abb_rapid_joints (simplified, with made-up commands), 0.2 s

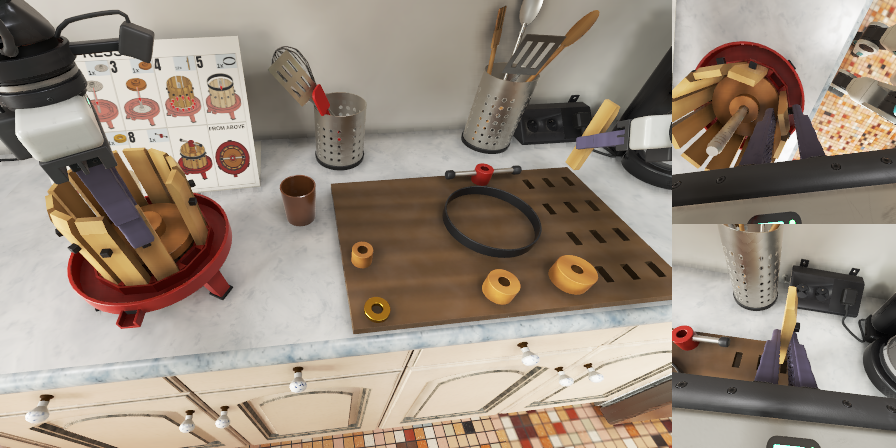R joints 47 41 -4 65 51 -66 -22, 705 -500 116, 78 10 -62, 12 -99 0, 11. L joints 117 55 -100 110 -71 96 1, 410 250 175, -1 0 -100, -80 -59 1, 27. Torso joints 384. Base. Head 1 46. Camera 150 1 456, 69 1 -72, 1 -100 0
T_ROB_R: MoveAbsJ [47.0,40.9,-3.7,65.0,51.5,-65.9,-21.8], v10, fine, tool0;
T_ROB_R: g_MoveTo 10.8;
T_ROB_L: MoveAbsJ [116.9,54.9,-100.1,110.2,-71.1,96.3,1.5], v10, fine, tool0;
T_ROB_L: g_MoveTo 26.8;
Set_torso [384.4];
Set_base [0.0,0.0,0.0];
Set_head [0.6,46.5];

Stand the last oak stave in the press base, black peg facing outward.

T_ROB_R: MoveAbsJ [43.7,39.4,-4.9,75.8,47.6,-68.6,-12.4], v300, fine, tool0;
T_ROB_R: g_MoveTo 0.1;
T_ROB_L: MoveAbsJ [119.5,54.2,-100.4,109.0,-69.1,97.6,1.0], v100, fine, tool0;
Set_torso [385.5];
Set_base [-0.1,0.0,0.0];
Set_head [0.5,46.3];
